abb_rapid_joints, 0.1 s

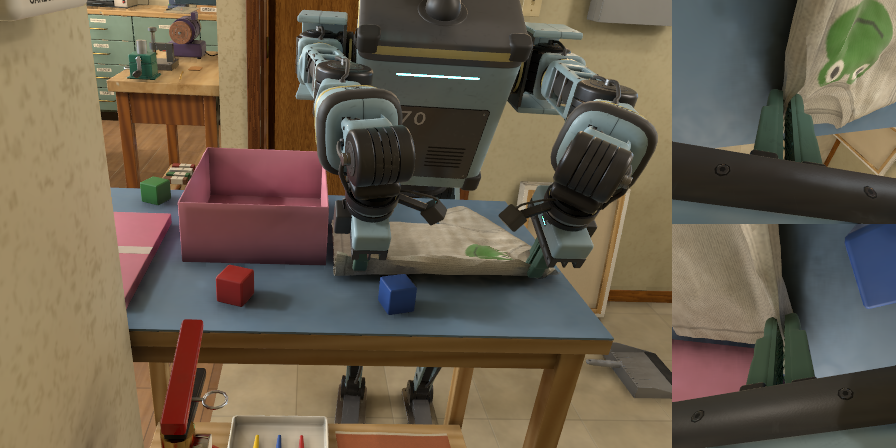R joints 119 -5 -92 10 96 -112 -80, 620 -153 33, -41 -4 -91, 91 8 -41, 4. L joints 117 3 -86 32 99 -110 -54, 604 112 30, -41 -3 -91, -91 -7 41, 4. Torso joints 366. Base. Camera 1342 -192 434, -90 0 -43, -3 100 5
T_ROB_R: MoveAbsJ [119.0,-4.9,-92.4,9.8,96.2,-112.4,-79.7], vmax, fine, tool0;
T_ROB_R: g_MoveTo 4.1;
T_ROB_L: MoveAbsJ [117.4,3.1,-86.0,32.1,98.9,-109.9,-54.3], vmax, fine, tool0;
T_ROB_L: g_MoveTo 4.0;
Set_torso [365.9];
Set_base [0.0,0.0,0.0];

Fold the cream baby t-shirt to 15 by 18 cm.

T_ROB_R: MoveAbsJ [119.0,-4.4,-92.4,10.7,96.4,-112.3,-79.2], vmax, fine, tool0;
T_ROB_R: g_MoveTo 0.0;
T_ROB_L: MoveAbsJ [117.4,3.0,-86.1,31.9,98.9,-110.0,-54.4], vmax, fine, tool0;
T_ROB_L: g_MoveTo 0.0;
Set_base [-0.1,-0.1,0.0];
